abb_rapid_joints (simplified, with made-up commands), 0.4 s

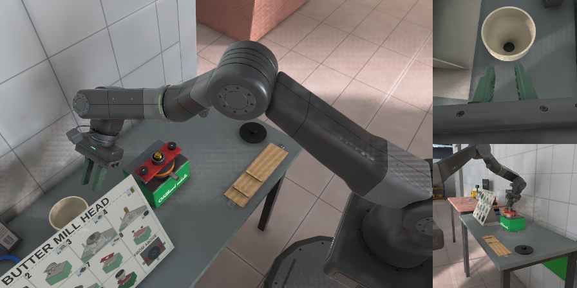R joints -13 72 36 39 67 91, 768 244 135, 2 60 -80, 100 -3 0, 27. Torso joints 412. Base. Camera 284 482 868, 29 -55 -78, -87 -50 3
MoveAbsJ [-12.9,71.8,35.7,39.2,67.3,90.7], v10, fine, tool0;
g_MoveTo 27.2;
Set_torso [412.2];
Set_base [0.0,0.0,0.0];

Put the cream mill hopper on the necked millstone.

MoveAbsJ [-12.4,73.7,36.4,52.0,56.5,92.2], v150, fine, tool0;
Set_base [0.2,0.2,0.0];
